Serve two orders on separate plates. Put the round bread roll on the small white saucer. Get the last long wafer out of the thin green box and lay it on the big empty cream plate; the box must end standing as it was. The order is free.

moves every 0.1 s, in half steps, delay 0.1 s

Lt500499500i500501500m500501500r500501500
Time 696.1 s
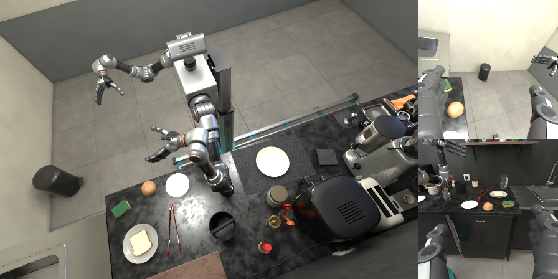C563 R329740454537522410408494461126t500425645i523574647m500574647r477574647e357787543 L419709355404528507502483598126t500576645i523426647m500426647r477426647e492770326

R500498500t500506500i500494500m500494500r500494500 L500498500t500494500i500506500m500506500r500506500
R500496500t500511500i500489500m500489500r500489500 L500496500t500488500i500512500m500512500r500512500
R500496500t500511500i500489500m500489500r500489500 L500496500t500488500i500512500m500512500r500512500
Rt500509499i500490499m500490499r500490499 Lt500490500i500511500m500511500r500511500
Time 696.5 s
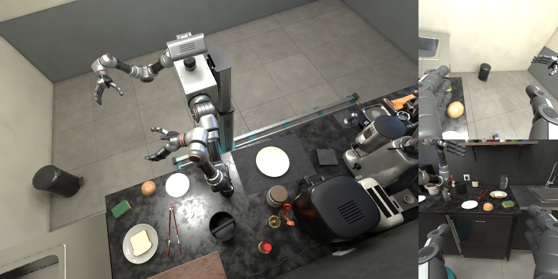C563 R329739454537522410408494461116t500432646i523565647m500565647r477565647e357787543 L419709355404528507502483598115t500568645i523435647m500435647r477435647e493770326

Rt500507499i500489499m500489499r500489499 Lt500493500i500511500m500511500r500511500
Rt500506500i500489500m500489500r500489500 Lt500494500i500511500m500511500r500511500
Rt500506500i500488500m500488500r500488500 Lt500494500i500511500m500511500r500511500
Rt500507500i500487500m500487500r500487500 Lt500493500i500511500m500511500r500511500
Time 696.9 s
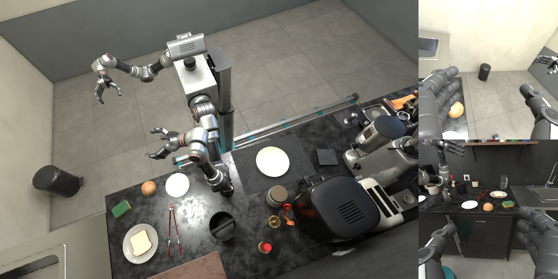C563 R329739454537522410408494461095t500440645i523553647m500553647r477553647e357786543 L419709355404528507502483598094t500559646i523448647m500448647r477448647e493769326

Rt500508500i500488500m500488500r500488500 Lt500492499i500511500m500511500r500511500
Rt500509500i500490500m500490500r500490500 Lt500491499i500511500m500511500r500511500
R500498500t500510499i500495500m500495500r500495500 Lt500491500i500512500m500512500r500512500
R500492500t500510500i500496500m500496500r500496500e500494500 L500492500t500490500i500512500m500512500r500512500e500492500
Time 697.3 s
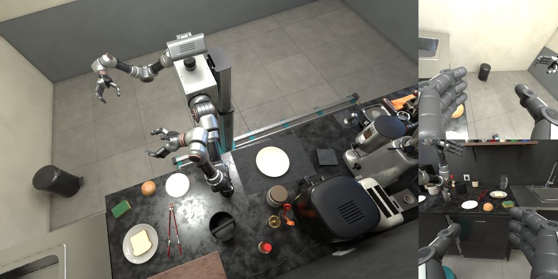C563 R329739454537522410408494461074t500448645i523540647m500540647r477540647e357786543 L419709355404528507502483598073t500551645i523460647m500460647r477460647e493769326

R500482500t500511500i500498500m500498500r500498500e500482500 L500480500t500490500i500506500m500506500r500506500e500480500
R500468500t500501500e500468500 L500468500t500490500i500506500m500506500r500506500e500468500
R500458500t500507499i500494499m500494499r500494499e497458500 L500458500t500489500e502456499
R500450500t500503500i500499500m500499500r500499500e497454500 L501450502t500488500e502448496
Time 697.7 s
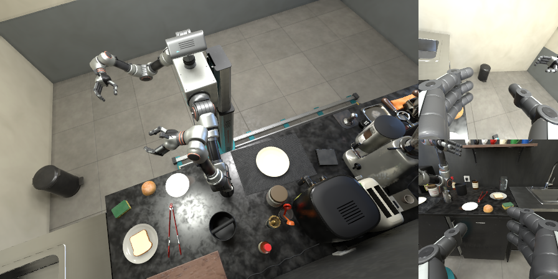C563 R329734454537522410408494461063t500456645i523537647m500537647r477537647e356782543 L419703355404528507502483598054t500541645i523469647m500469647r477469647e493765326

R500452500t500505500e497456500 L500452500t500496499i500503499m500503499r500503499e500450497
R500458500e500460500 L500458500t500490498i500507499m500507499r500507499e500458500
R500462500i500502500m500502500r500502500e500462500 L500462500t500497500i500501500m500501500r500501500e500462500
R500462500e500462500 L500462500t500496500i500501500m500501500r500501500e500462500
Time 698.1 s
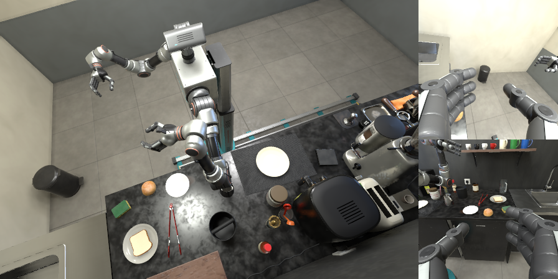C563 R329723454537522410408494461058t500461645i523536647m500536647r477536647e356772543 L419693355404528507502483598039t500531644i523474646m500474646r477474646e493754325

R500462500i500501500m500501500r500501500e500462500 L500462500t500499500i500497500m500497500r500497500e500464500
R500464500e501462502 L500464500e498464501
R500464500e501462502 L500464500i500498500m500498500r500498500e498464501
R500462500e502462499 L500462500e500462500
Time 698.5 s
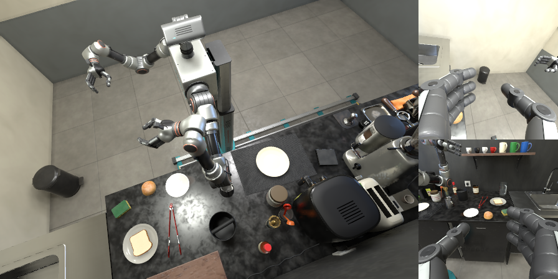C563 R329715454537522410408494461058t500461645i523537646m500537646r477537646e356764543 L419684355404528507502483598039t500529645i523473646m500473646r477473646e493746325

R500460500e502462499 L500462500e500462500
R500466500e503464500 L500468500e500468503
R500480500e507474502 L500478500e498482507
R500494500
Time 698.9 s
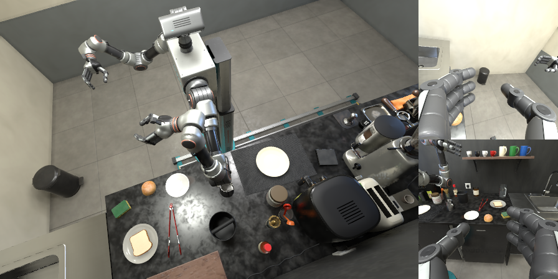C563 R329707454537522410408494461058t500461645i523537646m500537646r477537646e356755543 L419677355404528507502483598039t500529644i523472646m500472646r477472646e493738326

hold
hold
hold
hold
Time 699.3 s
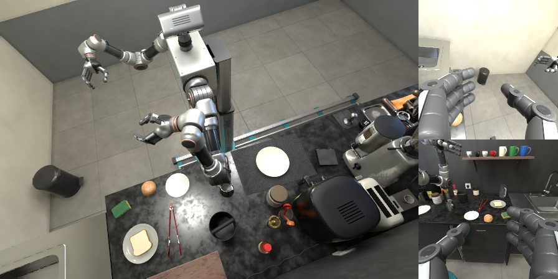C563 R329707454537522410408494461058t500461645i523537646m500537646r477537646e357754543 L419676355404528507502483598039t500529644i523472646m500472646r477472646e493737326

hold
B499500504
B498500511
B496500518
B494500524
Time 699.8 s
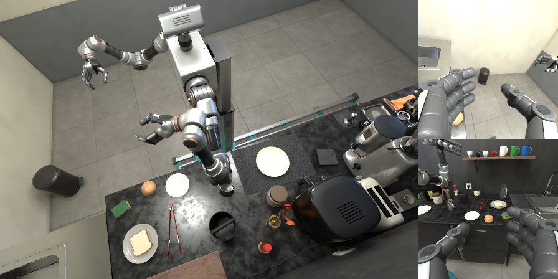C563 R329707452538522410409494460058t500461645i523537646m500537646r477537646e356754542 L421676354404528506501483598039t500529644i523472646m500472646r477472646e495737327

B492500531
B491501537
B490501543
B488501548
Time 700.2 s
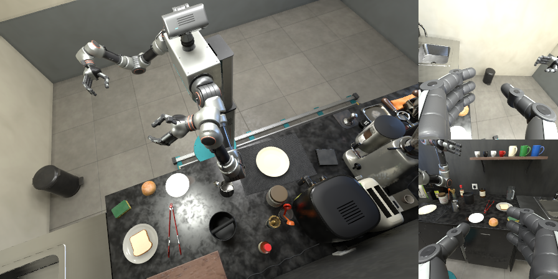C563 R336707440546522414413494452058t500461645i523537646m500537646r477537646e354754532 L436676351404528497492483598039t500529644i523472646m500472646r477472646e512737330

B486502554
B484503559
B483504563
B482505567
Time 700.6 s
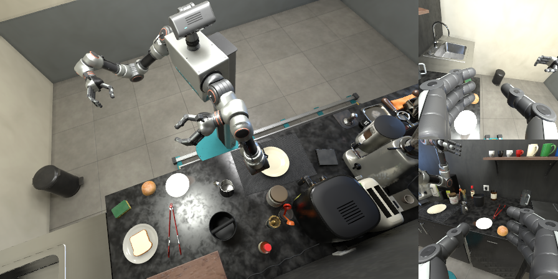C563 R349707420560522423422494438058t500461645i523537646m500537646r477537646e352754514 L462676349406528481476483595039t500529644i523472646m500472646r477472646e542737341

B481506571
B480508574
B479510577
B478511579
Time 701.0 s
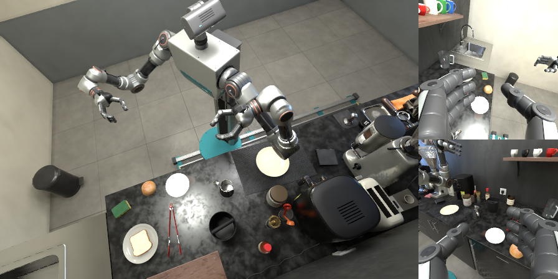C563 R374707396575522438437494422058t500461645i523537646m500537646r477537646e357754488 L500676351412528461456483588039t500529644i523472646m500472646r477472646e579737360

B479513581
B480515582
B480516583
B481517583
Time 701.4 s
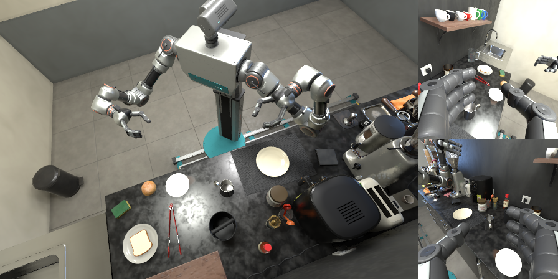C563 R410707374588522458458494409058t500461645i523537646m500537646r477537646e370754459 L543676362425528441435483574039t500529644i523472646m500472646r477472646e617737390

B482518582
B484519581
B486519580
B488519578
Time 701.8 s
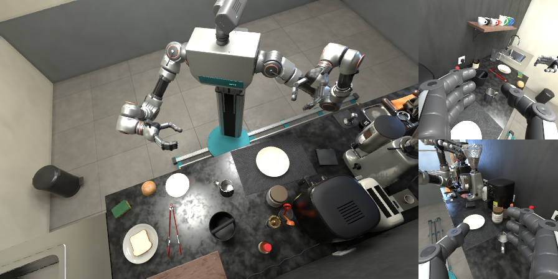C563 R452707359596522482483494402058t500461645i523537646m500537646r477537646e392754431 L584676381442528424419483555039t500529644i523472646m500472646r477472646e648737427

B490519575
B491518571
B492517568
B494516564
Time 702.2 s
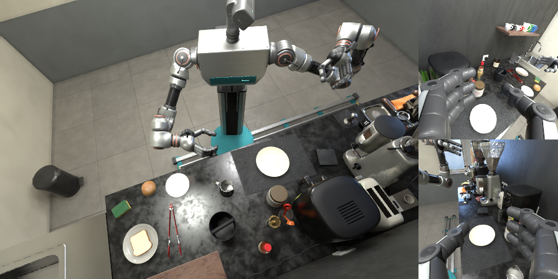C563 R493707353597522505506494400058t500461645i523537646m500537646r477537646e418754409 L617676404461528412408482535039t500529644i523472646m500472646r477472646e668737464

B496515560
B497514555
B498512549
B498510544
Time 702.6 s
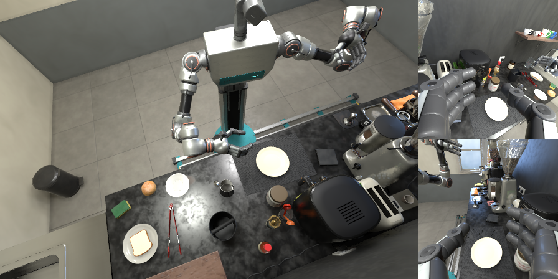C563 R527707353595522523525494403058t500461645i523537646m500537646r477537646e442754394 L639676427478528407403483517039t500529644i523472646m500472646r477472646e678737495

B499509538
B500508532
B499506526
B499504519
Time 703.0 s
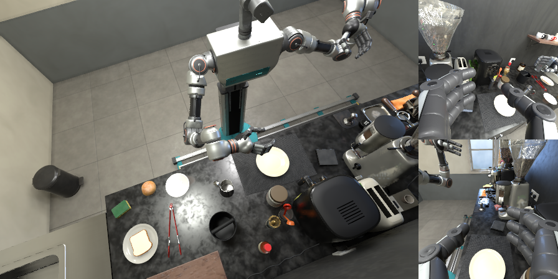C563 R548707356591522534536494407058t500461645i523537646m500537646r477537646e459754386 L650676443490528405402483505039t500529644i523472646m500472646r477472646e681737515

B500502512
B501501506
hold
hold
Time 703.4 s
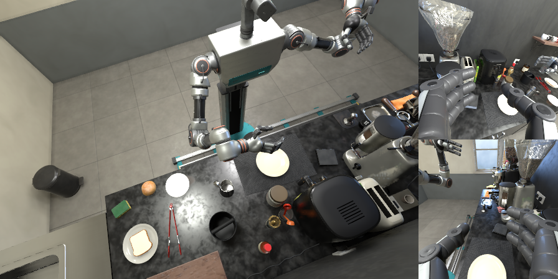C563 R555707357590522538540494408058t500461645i523537646m500537646r477537646e465754384 L653676448494528404402483501039t500529644i523472646m500472646r477472646e681737522

hold
hold
hold
hold
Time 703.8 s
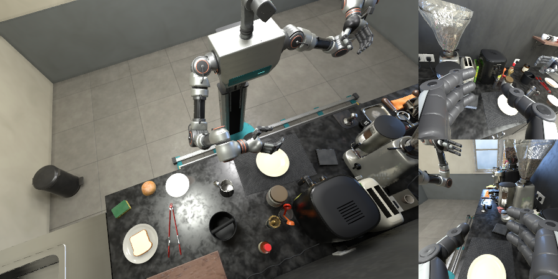C563 R555707357590522538540494408058t500461645i523537646m500537646r477537646e465754384 L653676448494528404402483501039t500529644i523472646m500472646r477472646e681737522

hold
hold
L497500500500500503500
L492498496499502508500
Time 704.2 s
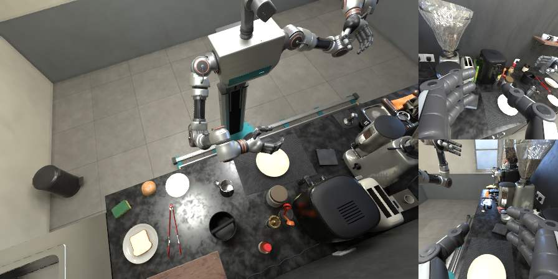C563 R555707357590522538540494408058t500461645i523537646m500537646r477537646e465754384 L653676448494528404402483501039t500529644i523472646m500472646r477472646e681737522

L486496488500506516500
L478494482499508524500
L471492480499510534500
L464490477500512541500e502504486
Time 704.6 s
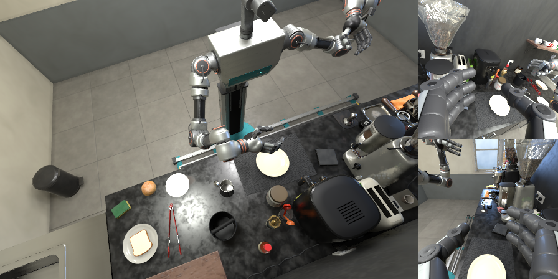C563 R555707357590522538540494408058t500461645i523537646m500537646r477537646e465754384 L650675445487527404404471505040t500529644i523472646m500472646r477472646e681737521

L457488475503516549500e502504480
L453486473505518557500e501504482
L452484472510518567500e501506482
L449480472516522574500e502504480
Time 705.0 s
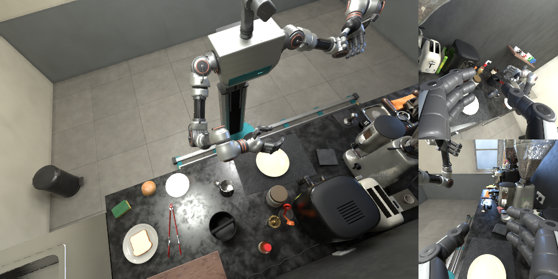C563 R555707357590522538540494408058t500461645i523537646m500537646r477537646e465754384 L640673440468520408423438513040t500529644i523472646m500472646r477472646e682737518

L448476473519524582500e499504480
L449472472526524587500e501506479
L453470471534526593500e501506476
L461468467541528600500e500508474
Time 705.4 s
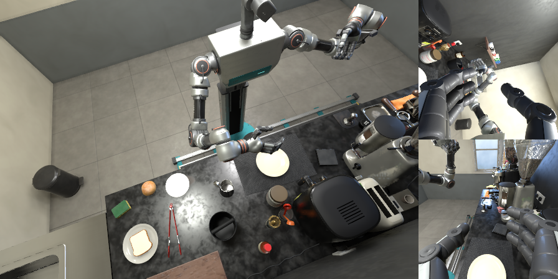C563 R555707357590522538540494408058t500461645i523537646m500537646r477537646e465754384 L628667434444506417475404509040t500529644i523472646m500472646r477472646e682737514

L470468462550530604500e499508473
L479468458555532607500e497508474
L487472449562534609500e497508474
L497480438567534610500e499506473
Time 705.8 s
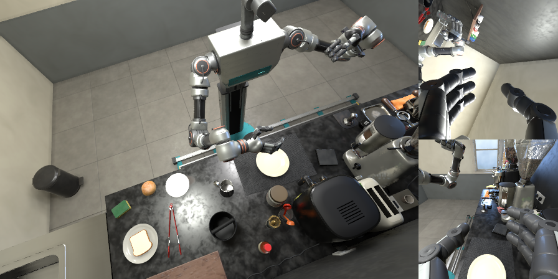C563 R555707357590522538540494408058t500461645i523537646m500537646r477537646e465754384 L621659426430484430549418471040t500529644i523472646m500472646r477472646e683737509

L507492428573534611500e498506476
L516504418577534613500e497506474
L524514409577532615500
L531524404574530618500
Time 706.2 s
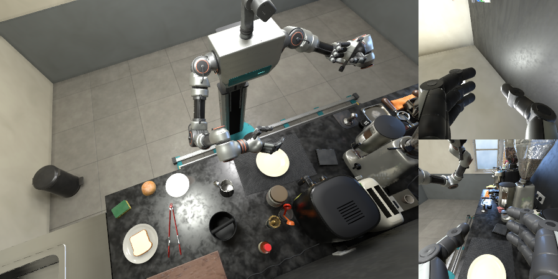C563 R555707357590522538540494408058t500461645i523537646m500537646r477537646e465754384 L622657410436463433571505430040t500529644i523472646m500472646r477472646e683738503

L538532400572524622500
L543544399567518623500
L542562402563512621500e493508465
L537580409560506616500e497500467
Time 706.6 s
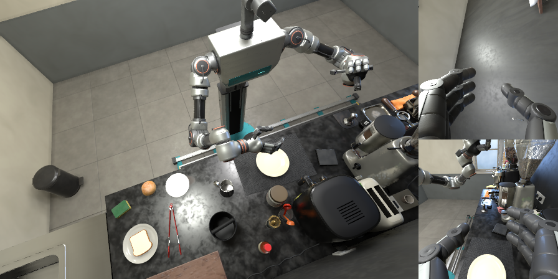C563 R555707357590522538540494408058t500461645i523537646m500537646r477537646e465754384 L631663388462454420511584446040t500529644i523472646m500472646r477472646e681740496

L533592420556500609500e497500467
L526606430553494601500e494500467
L518616442550488591500e495498468
L509620457546484583500e495498468
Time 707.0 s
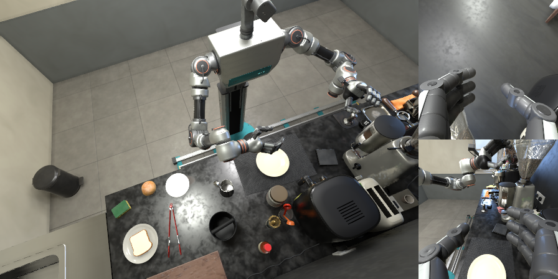C563 R555707357590522538540494408058t500461645i523537646m500537646r477537646e465754384 L639684369493473404437576483040t500529644i523472646m500472646r477472646e680741488

L505620471541480574500e495498471
L502616483538476564500e496496473
L499606493535476554500e496494473
L498596501532476546500e496496475
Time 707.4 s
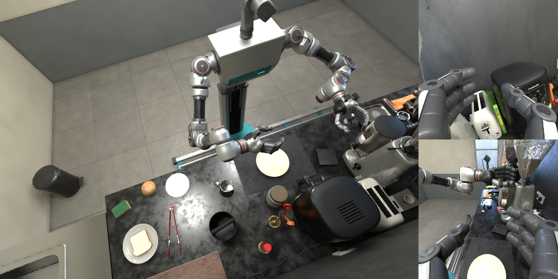C563 R555707357590522538540494408058t500461645i523537646m500537646r477537646e465754384 L641711362514506401406533489040t500529644i523472646m500472646r477472646e678741482

L499584508527476537500e495496478
L499568511522478528500e495496481
L497556512517480522500e498494484
L499544511514484517500e497496487
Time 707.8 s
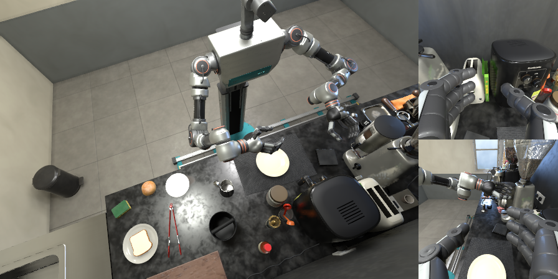C563 R555707357590522538540494408058t500461645i523537646m500537646r477537646e465754384 L641731363525531408403507476040t500529644i523472646m500472646r477472646e678741478

L499530508510490513500e497502493
L499516506507494505500e498500494
L501506502e499498496
Le502498499
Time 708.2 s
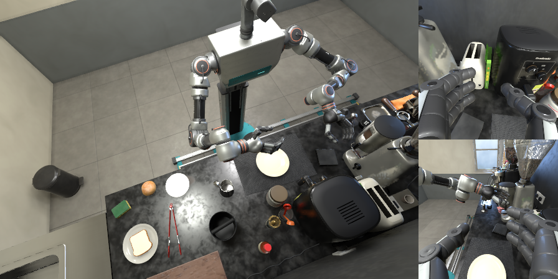C563 R555707357590522538540494408058t500461645i523537646m500537646r477537646e465754384 L641738365530540413405500468040t500529644i523472646m500472646r477472646e677740476

hold
hold
L511504476506502508500t500499500i500502500m500502500r500502500e490512490
L526510449514504517500t500493500i500507500m500507500r500507500e477524475
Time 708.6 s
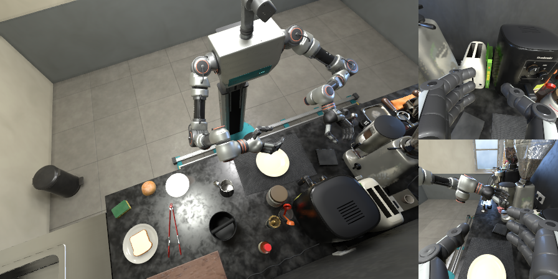C563 R555707357590522538540494408058t500461645i523537646m500537646r477537646e465754384 L641738365530541414405500468040t500529644i523472646m500472646r477472646e677740476

L535516431520504522500t500499500i500501500m500501500r500501500e477514462
L542518421522506524500t500491498i500504499m500504499r500504499
L543518417522506524500t500498500i500503500m500503500r500503500
L542518418523506525500t500497500i500504500m500504500r500504500
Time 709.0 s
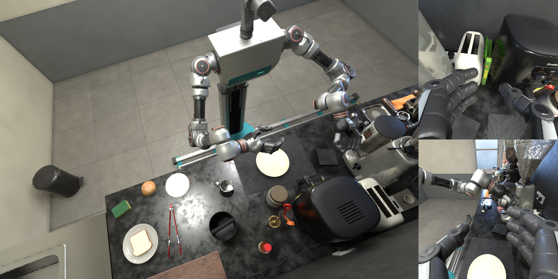C563 R555707357590522538540494408058t500461645i523537646m500537646r477537646e465754384 L648742351519556419405490470033t500526644i523476646m500476646r477475646e673742468

L540518419522506524500t500498502i500504501m500504501r500504501
L539520420519504521500t500497501i500504500m500504500r500504500e476464435
L532526428511502514500t500499500i500500501m500501500r500501500
L525530439505502506500t500491497i500505499m500505499r500505499
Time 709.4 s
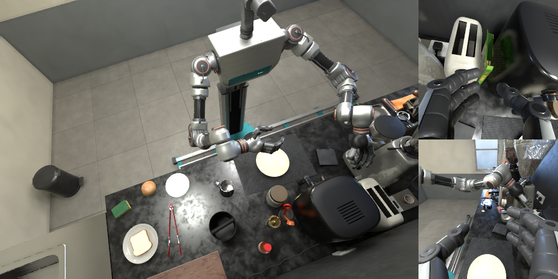C563 R555707357590522538540494408058t500461645i523537646m500537646r477537646e465754384 L657747334505570429407478471025t500522645i523480647m500480647r477480647e668735454

L517528451t500498500i500501500m500501500r500501500
L511522463t500495499i500503499m500502500r500502500
L507512479t500502501i500499500m500499500r500499500
L502504493
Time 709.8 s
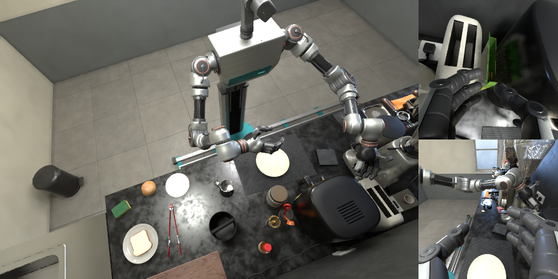C563 R555707357590522538540494408058t500461645i523537646m500537646r477537646e465754384 L661753322502572431407475472018t500518644i523482646m500482646r477482646e663733445

Li500499500
hold
L500504497
L502518483
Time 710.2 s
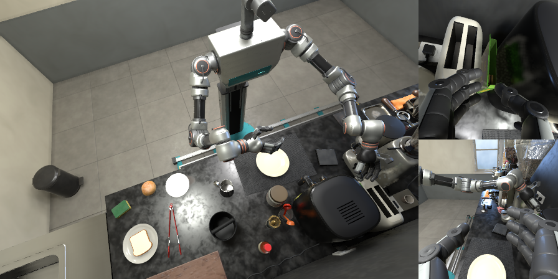C563 R555707357590522538540494408058t500461645i523537646m500537646r477537646e465754384 L661753321502572431407476472020t500519644i523482646m500482646r477482646e662733445

L502530470
L501532469
L500530472500498500500
L501526476
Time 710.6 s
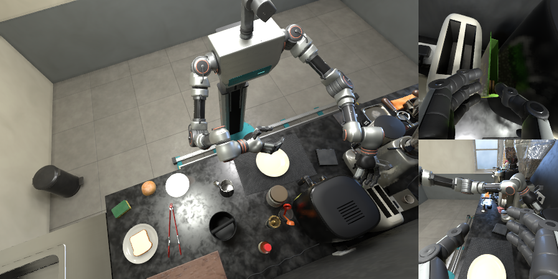C563 R555707357590522538540494408058t500461645i523537646m500537646r477537646e465754384 L662759316502572431407476472020t500519645i523482646m500482646r477482646e658734441

L501520479
L500512487
hold
hold
